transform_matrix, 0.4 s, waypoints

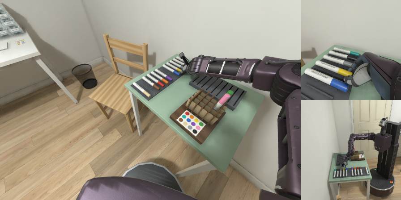R 671 -10 17, 30 51 -81, 86 -50 0, 7, tips 13 25 105, 13 52 105, 6 36 62, -9 34 56, -18 33 50. Base. Camera 123 20 409, 59 17 -79, 28 -96 0
matrix: 0.405 0.865 0.298 0.671 0.699 -0.502 0.509 -0.010 0.590 0.002 -0.808 0.017; gripper: 0.007; thumb: 0.013 0.025 0.105; index: 0.013 0.052 0.105; middle: 0.006 0.036 0.062; ring: -0.009 0.034 0.056; little: -0.018 0.033 0.050
base: 0.000 0.000 0.000

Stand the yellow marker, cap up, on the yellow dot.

matrix: 0.410 0.864 0.291 0.671 0.696 -0.503 0.512 -0.010 0.589 -0.008 -0.808 0.016; gripper: 0.000; thumb: 0.014 0.036 0.101; index: 0.015 0.040 0.101; middle: 0.006 0.036 0.059; ring: -0.009 0.034 0.053; little: -0.017 0.033 0.048
